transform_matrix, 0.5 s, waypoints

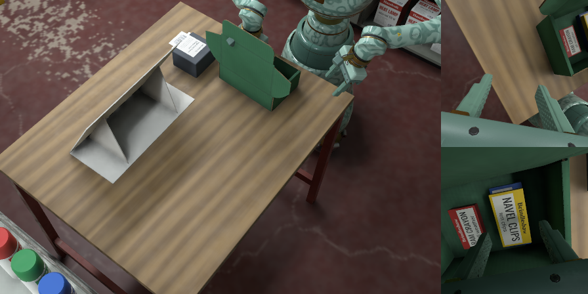R 519 -44 90, 1 0 -100, -3 -100 0, 66. L 521 275 188, 20 -32 -93, -64 -76 12, 60. Base. Camera 1593 639 1459, -44 -33 -84, -61 80 1
right matrix: 0.999 -0.034 0.010 0.519 -0.034 -0.999 -0.003 -0.044 0.010 0.003 -1.000 0.090; gripper: 0.066
left matrix: 0.744 -0.636 0.205 0.521 -0.565 -0.762 -0.315 0.275 0.357 0.119 -0.927 0.188; gripper: 0.060
base: 0.000 0.000 0.000

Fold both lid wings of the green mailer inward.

right matrix: 0.853 0.520 0.040 0.509 0.509 -0.846 0.157 -0.133 0.116 -0.114 -0.987 0.169
left matrix: 0.396 -0.907 0.144 0.565 -0.727 -0.405 -0.555 0.248 0.561 0.115 -0.820 0.200
